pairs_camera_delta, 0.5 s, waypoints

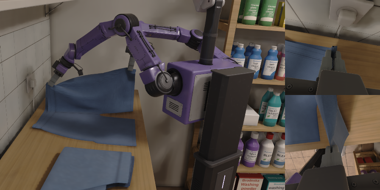R -65 -143 1495, -23 96 18, -8 -21 98, 2. L -467 -61 1425, -63 74 23, -7 -35 94, 8. Base. Camera 1492, 8 -94 -34

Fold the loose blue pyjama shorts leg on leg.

R: position x=+5 y=+7 z=-51 rotation rx=-1.5 ry=+0.0 rz=+0.5 grip=-2 | L: position x=+5 y=+12 z=-37 rotation rx=-0.4 ry=-1.1 rz=+2.8 grip=-2 | base forward=+0 left=+0 turn_left=+0.0
